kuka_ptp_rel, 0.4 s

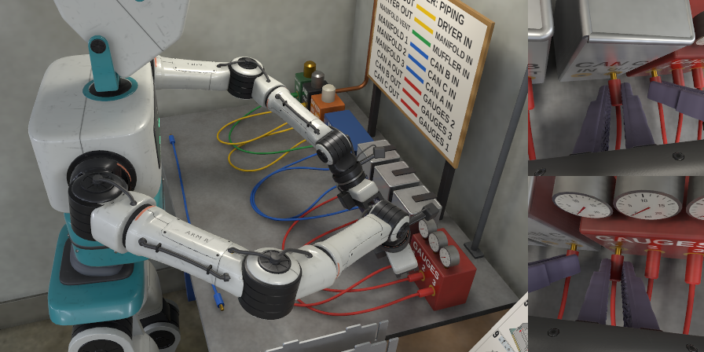R joints 82 39 -94 75 -88 49 -148, 642 -164 903, 36 36 -86, 12 -93 -34, 14. L joints 81 6 -97 66 69 -46 82, 634 -93 904, 45 -38 -81, 11 -88 47, 14. Torso joints 392. Base. Camera 203 -976 1815, 13 78 -61, 99 -16 0

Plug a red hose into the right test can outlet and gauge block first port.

R: PTP_REL {A1 -0.20, A2 -1.00, A3 0.30, A4 -1.81, A5 0.56, A6 0.19, A7 -1.04}
R: GRIP(0.0)
L: PTP_REL {A1 -0.16, A2 -0.48, A3 0.30, A4 -1.49, A5 0.78, A6 0.16, A7 -1.40}
L: GRIP(0.3)
